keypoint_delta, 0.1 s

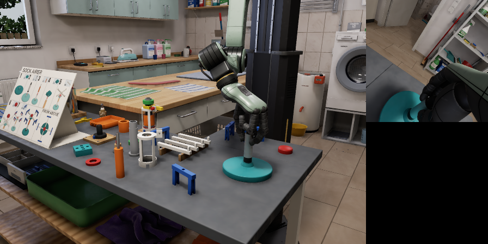R 195 292 821, 0 100 0, 77 0 -64, 16, tips 19 38 148, 31 72 150, 8 73 150, -14 49 76. Base. Camera 402, 0 28 96, 100 0 0

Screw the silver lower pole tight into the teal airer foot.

R500500500517500494484500504t502517494i499491497m499489496r500500497
